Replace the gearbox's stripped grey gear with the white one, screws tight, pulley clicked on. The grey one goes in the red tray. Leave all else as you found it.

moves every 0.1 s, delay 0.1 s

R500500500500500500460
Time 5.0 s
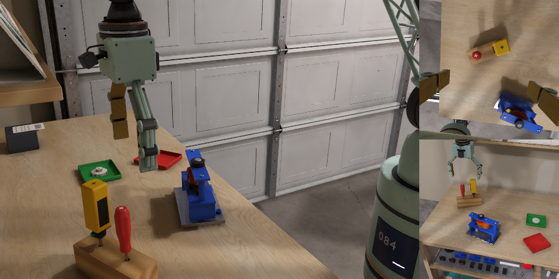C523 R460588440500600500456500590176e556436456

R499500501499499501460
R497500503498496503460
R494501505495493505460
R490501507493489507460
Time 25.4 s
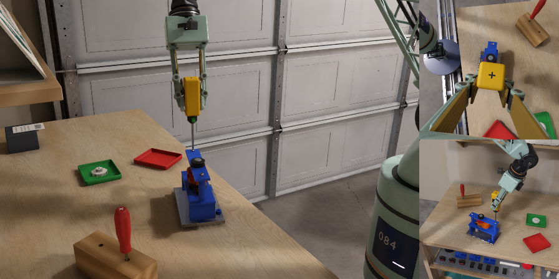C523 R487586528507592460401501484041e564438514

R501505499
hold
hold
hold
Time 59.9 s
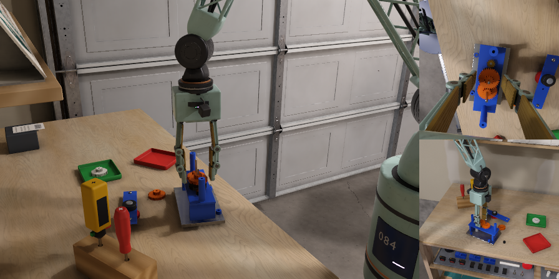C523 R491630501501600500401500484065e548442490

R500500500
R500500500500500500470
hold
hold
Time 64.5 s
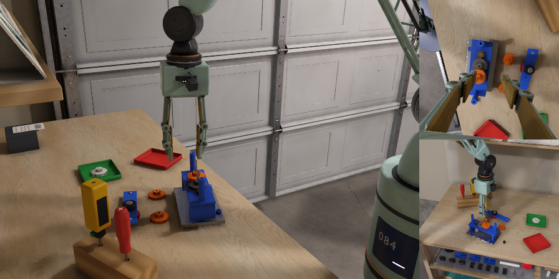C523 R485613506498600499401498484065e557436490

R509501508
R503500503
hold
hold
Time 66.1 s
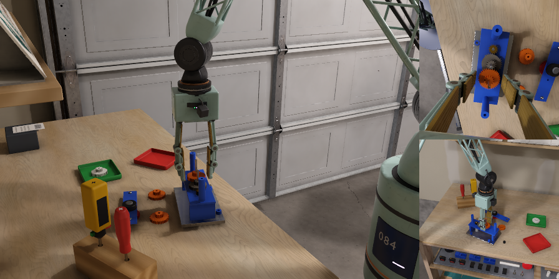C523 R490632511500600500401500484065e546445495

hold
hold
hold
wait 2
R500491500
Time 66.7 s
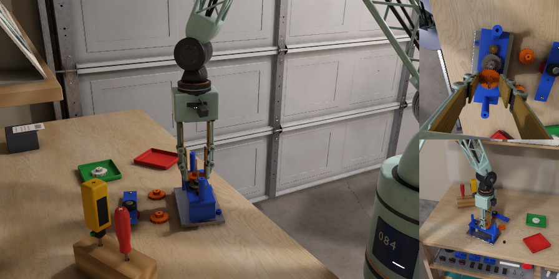C523 R490632511500600500401500484048e546445496

R500480500
R500464500
R499456499
R493459498
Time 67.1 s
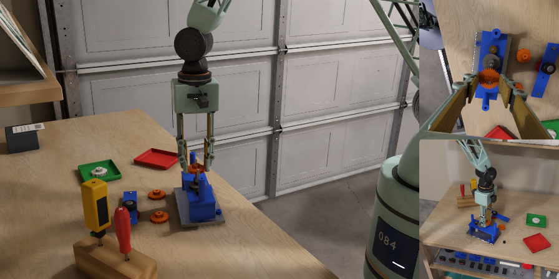C523 R490624511500600500401500484048e552440494

R483473496
R468490494
R456505491
R452519490
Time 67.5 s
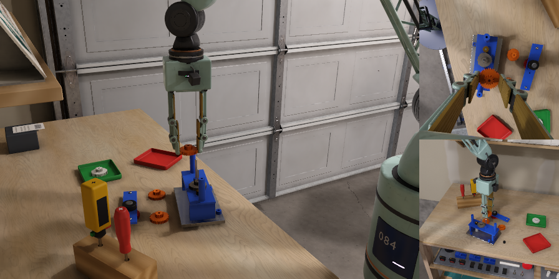C523 R483611509500600500401500484048e557437491

R456529490
R467540493
R478549495
R489554497
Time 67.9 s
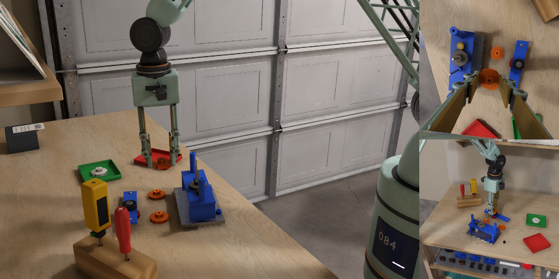C523 R466620506503600500401503484048e539449490

R497553499
R500549500
R501542501
R501529500
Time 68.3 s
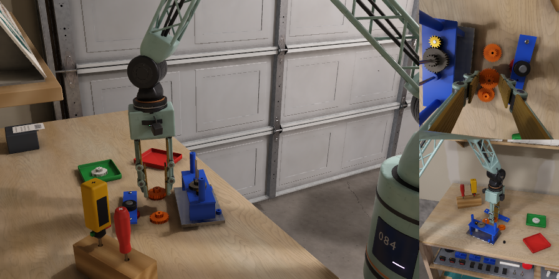C523 R462645505501600500401501484048e525462493

R501516500500500501517
R501506500
hold
R500501500
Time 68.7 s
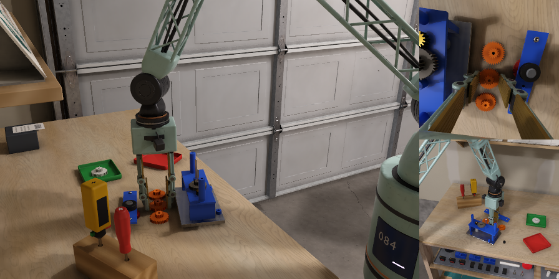C523 R462653505500600500401500484050e520467494

hold
hold
hold
hold
R500492500
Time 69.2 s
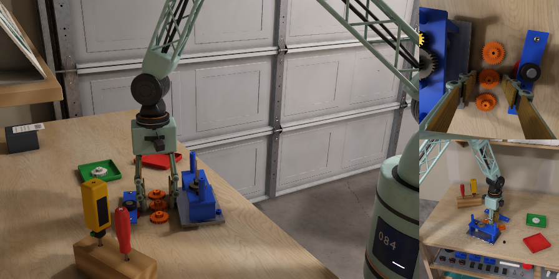C523 R462653505500600500401500484065e520467494

R500482500
R500468500
R499458500
R501451500
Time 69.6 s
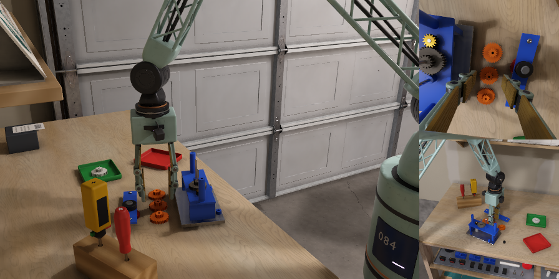C523 R462646505500600500401500484065e525462493

R504450500
R511453499
R520457498500500499500
R531467497
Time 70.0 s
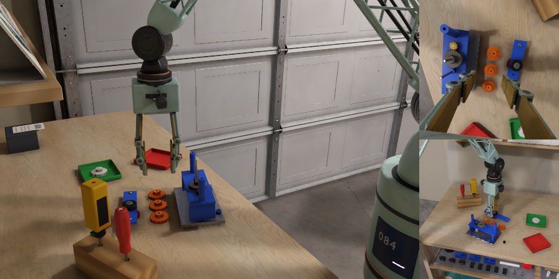C523 R465622505499600500401499484065e539449490

R541477496
R546488496
R546495495
R536500496
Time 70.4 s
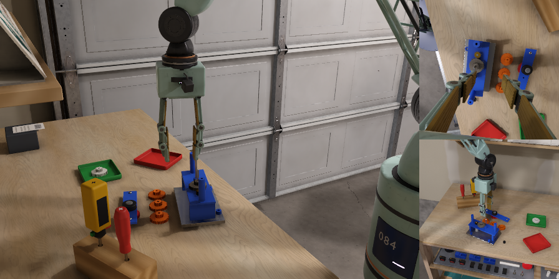C523 R483613503498600500401498484065e554438488

R524501498
R512501499
hold
hold
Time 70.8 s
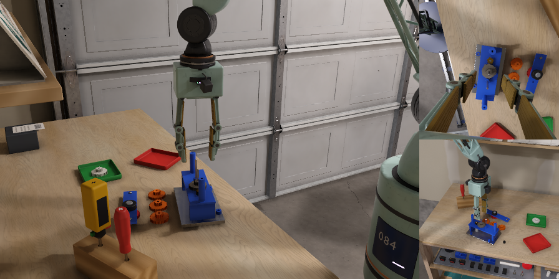C523 R492613502499600500401499484065e561434487

hold
R500506500
R499514500
R499526500
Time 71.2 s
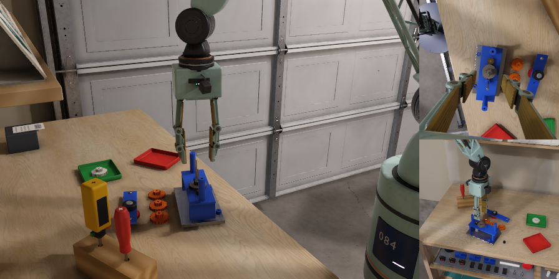C523 R491615502500600500401500484065e560434487

R500534500
R500536500
R500531500
R501522500
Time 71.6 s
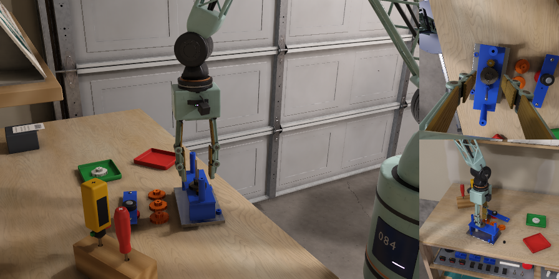C523 R491630502501600500401501484065e549441489

R501513500
R500506500
hold
hold
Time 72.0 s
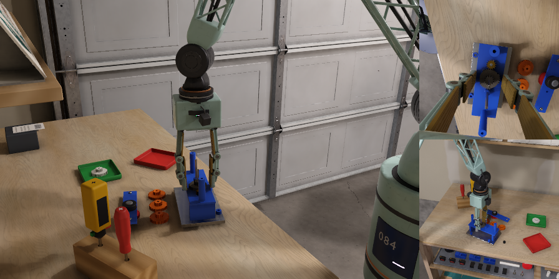C523 R491635502500600500401500484065e544445490

R500499500500500500470
hold
R500500500
hold
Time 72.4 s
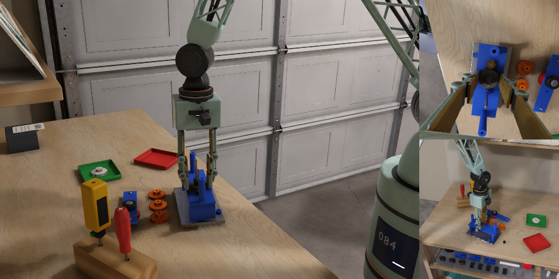C523 R491635502500600500401500484049e544445490

hold
hold
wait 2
R500491500
R500479500
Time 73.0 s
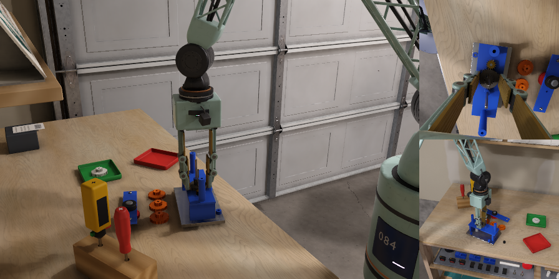C523 R491634502500600500401500484048e544445490

R500463500
R499455501
R495461510
R490475521
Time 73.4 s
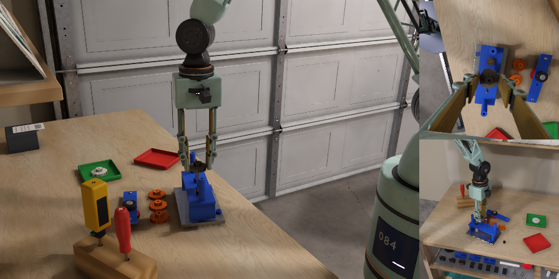C523 R491618502499600500401499484048e555437488

R483490535
R479497546
R476502552
R477503552
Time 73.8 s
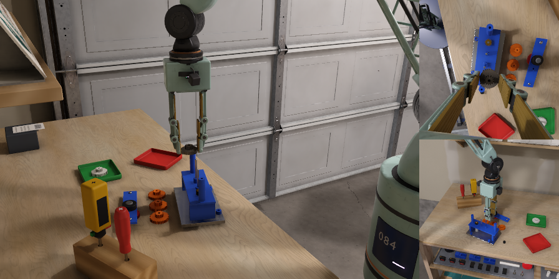C523 R485613516501600499401500484048e556437495

R476505551
R477509550
R477514550
R477518549
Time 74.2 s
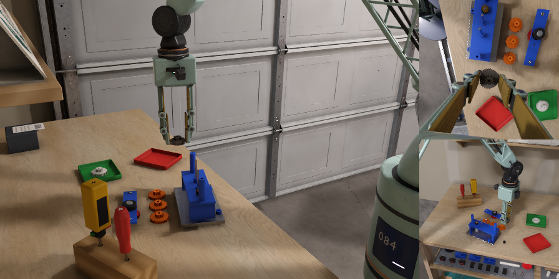C523 R474616540501600498401501484048e549445508

R477521549
R478521548
R479521547
R478522548
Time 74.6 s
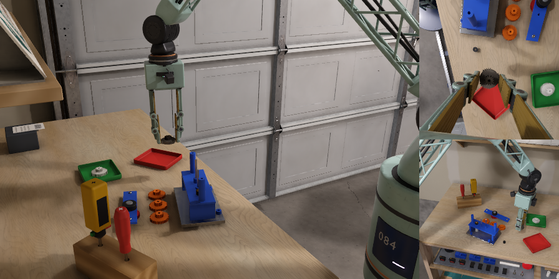C523 R465624561502600498401501484048e540457521

R478522547
R479521546
R484516536
R490511524
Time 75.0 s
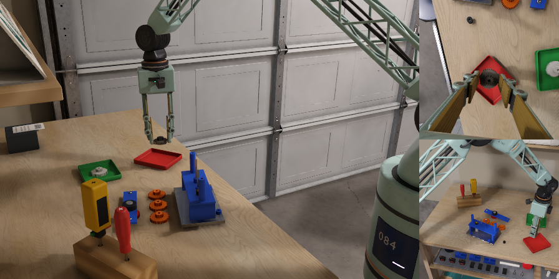C523 R457633581502600498401502484048e533470534

R495506511
hold
R500501500
hold
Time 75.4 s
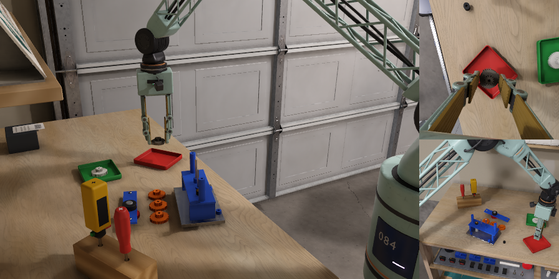C523 R455635585500600500401500484048e531474538

R500501500
R500506500
R499513499
R498524499
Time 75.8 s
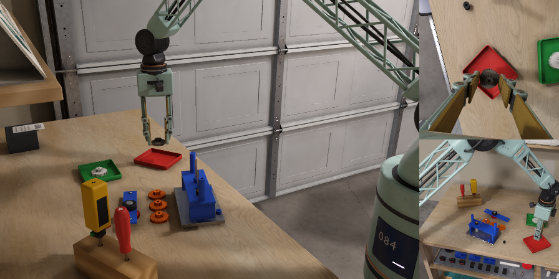C523 R455636586500600500401500484048e531475538

R498532499
R499530500
R500523500
R500514500
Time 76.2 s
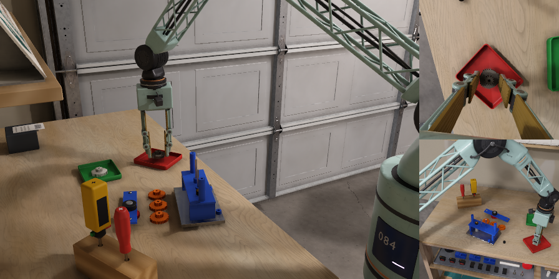C523 R454648585501600499401501484048e526482540

R500510500500500501513
R500505500
hold
hold
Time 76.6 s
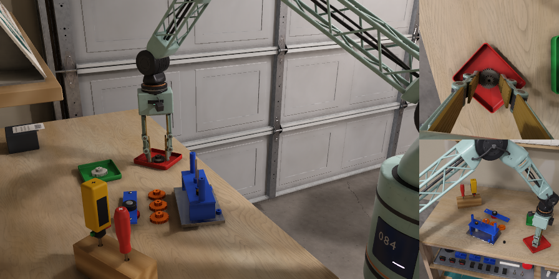C523 R454652585500600500401500484056e525484541

hold
hold
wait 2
R500491500
R499480499
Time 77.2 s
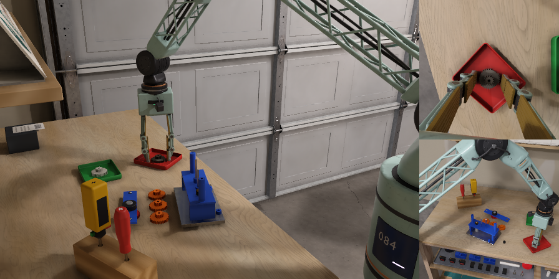C523 R454652585500600500401500484061e525484541

R495467496
R487463493500500500504
R474471485
R461486478
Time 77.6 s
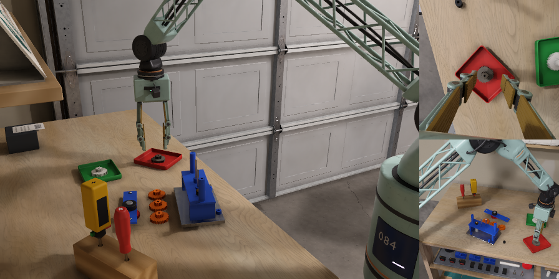C523 R450638583499600500401499484061e528478538

R453497474
R452500473
R452501473
R452502472
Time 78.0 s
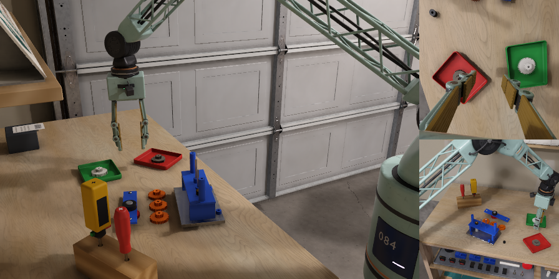C523 R430635573501600500401501484065e519484530

R452501473
R454501474
R464502480
R476502487
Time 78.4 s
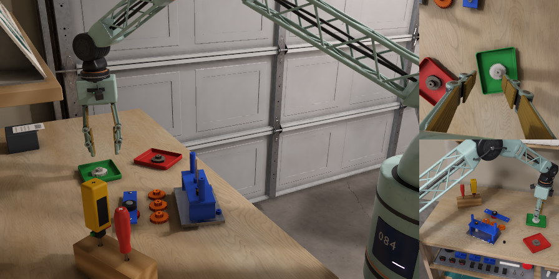C523 R410636562502600500401502484065e508496523

R488501494500500502500
hold
hold
hold
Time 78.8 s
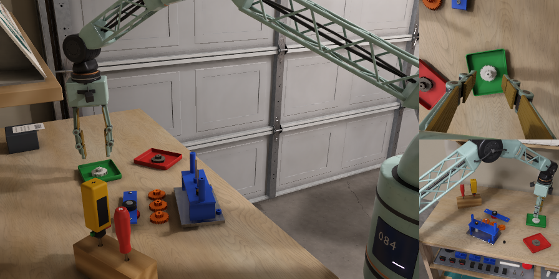C523 R405636559501600500401501484065e504500521

R501509501
R502518502
R502530502
R501535500
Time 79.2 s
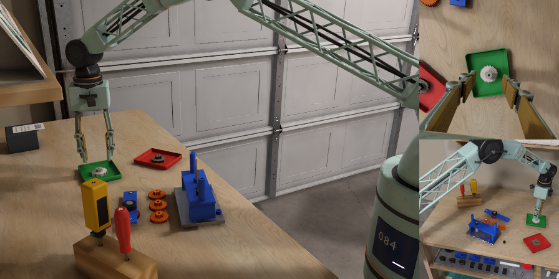C523 R406641560500600500401500484065e504501522

R500529500
R500519500
R500507500
hold
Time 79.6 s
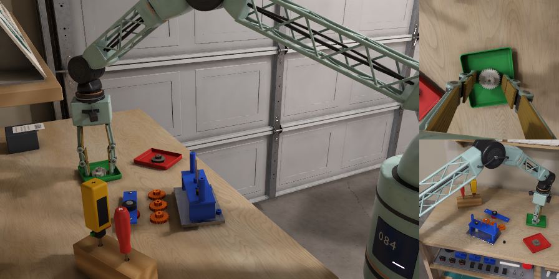C523 R406652560500600500401500484065e501508523

hold
R500500500500500500470
hold
hold
hold
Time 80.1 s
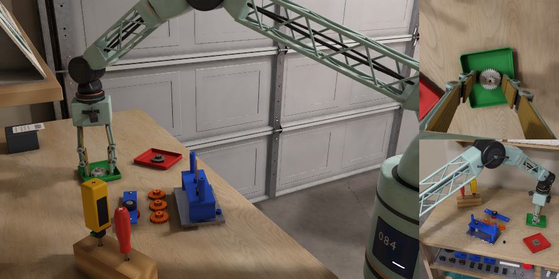C523 R406652560500600500401500484065e501508523

hold
hold
hold
hold
R500492500
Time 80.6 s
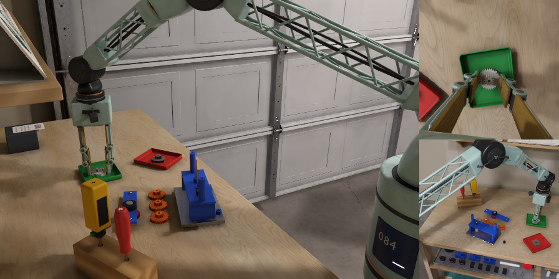C523 R406652560500600500401500484047e501508523

R500481500
R503466499
R506456496
R514454491
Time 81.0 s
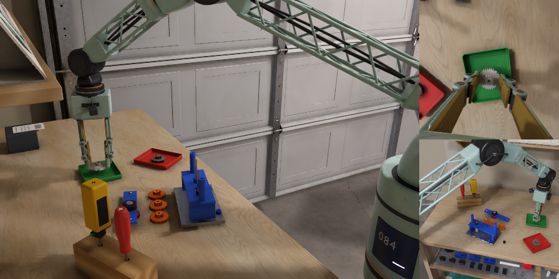C523 R407644560499600500401499484047e503502522

R523459485
R533469479
R539477475
R542484473
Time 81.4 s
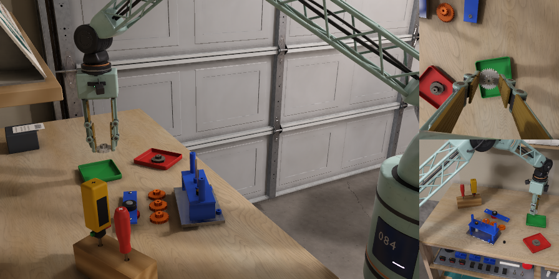C523 R414628555498600501401498484047e513484517

R542487473
R542488473
R543488472
R543489472
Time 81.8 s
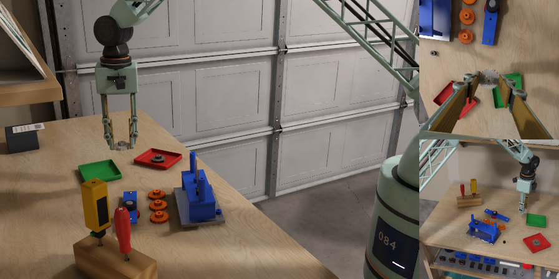C523 R431621543498600501401498484047e525466509

R543489472
R543490473
R544491472
R544493472
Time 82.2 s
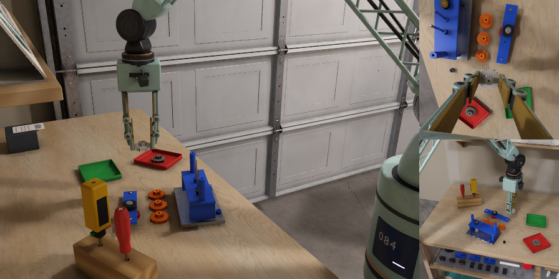C523 R452616529498600501401498484047e537452502

R544494472
R543497472
R544499472
R544500472
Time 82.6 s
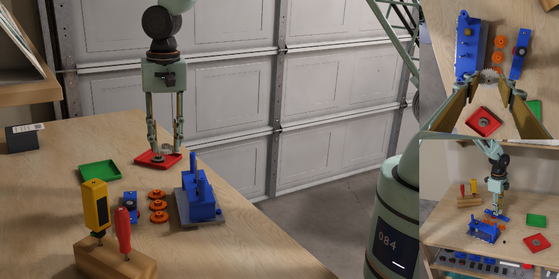C523 R471613516498600501401498484047e549442494

R543501473
R535504477
R525508483
R513513492
